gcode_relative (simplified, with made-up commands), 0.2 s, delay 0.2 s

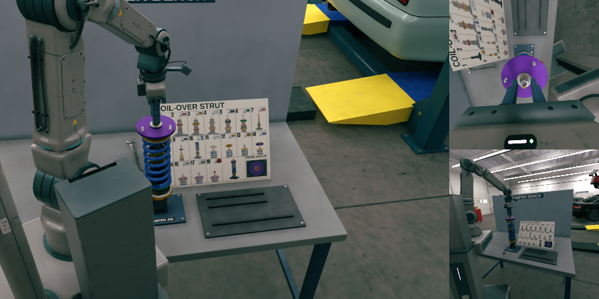R 231 -310 385, 0 0 -100, -92 39 0, 27. Base. Camera -647 177 1053, 60 -51 -62, -61 -79 6

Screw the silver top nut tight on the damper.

G91 G1 X0.5 Y0.2 Z0.0 A0.0 B0.0 C0.7 S0.0
